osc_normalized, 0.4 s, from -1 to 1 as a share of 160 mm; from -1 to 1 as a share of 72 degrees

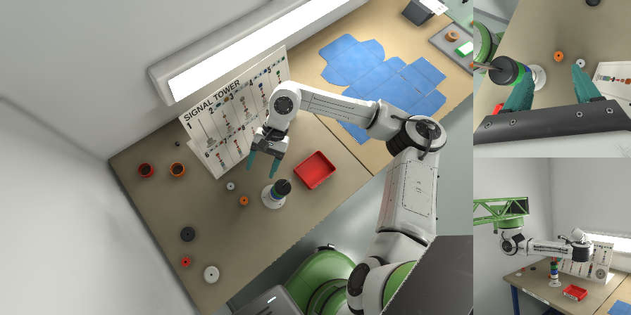R 688 -70 172, -26 53 -81, 90 44 0, 62. Base. Camera 602 138 860, 22 -25 -94, -70 -72 2

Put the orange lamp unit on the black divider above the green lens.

[0.010, 0.245, -0.372, -0.062, -0.034, 0.117, 0.13, 0.000, 0.000, 0.000]
